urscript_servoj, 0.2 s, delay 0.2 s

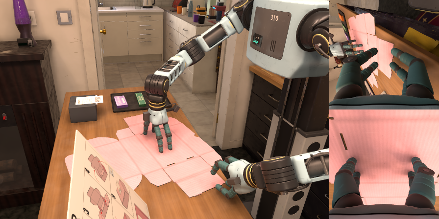R joints 53 8 -72 67 52 -86 -51, 485 -25 15, 0 0 -100, -27 96 0, 112, tips 19 -67 131, 19 66 131, -19 66 131, -19 -67 131. L joints -26 50 4 105 100 -63 -85, 350 254 40, 20 -74 -64, -17 62 -77, 27, tips 19 22 131, 19 -21 131, -19 -21 131, -19 21 131. Torso joints 813. Base. Camera 660 804 570, -21 -87 -45, -97 23 1
servoj([0.9277, 0.1448, -1.2543, 1.1617, 0.9126, -1.4938, -0.8982]) # right
rq_move(0) # right
set_thumb([0.019, -0.067, 0.131]) # right
set_index([0.019, 0.066, 0.131]) # right
set_middle([-0.019, 0.066, 0.131]) # right
set_ring([-0.019, -0.067, 0.131]) # right
servoj([-0.4533, 0.8804, 0.0707, 1.8295, 1.7424, -1.1013, -1.4764]) # left
rq_move(193) # left
set_thumb([0.019, 0.022, 0.131]) # left
set_index([0.019, -0.021, 0.131]) # left
set_middle([-0.019, -0.021, 0.131]) # left
set_ring([-0.019, 0.021, 0.131]) # left
set_torso([0.813])
set_base([0.000, 0.000, 0.0000])

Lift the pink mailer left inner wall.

servoj([0.9218, 0.1291, -1.2597, 1.1174, 0.9090, -1.4724, -0.9169]) # right
set_thumb([0.019, -0.066, 0.131]) # right
set_ring([-0.019, -0.066, 0.131]) # right
servoj([-0.4313, 0.8705, 0.0483, 1.8080, 1.7336, -1.0983, -1.4823]) # left
rq_move(189) # left
set_thumb([0.019, 0.023, 0.131]) # left
set_index([0.019, -0.023, 0.131]) # left
set_middle([-0.019, -0.023, 0.131]) # left
set_ring([-0.019, 0.022, 0.131]) # left
set_base([0.000, 0.000, -0.0001])
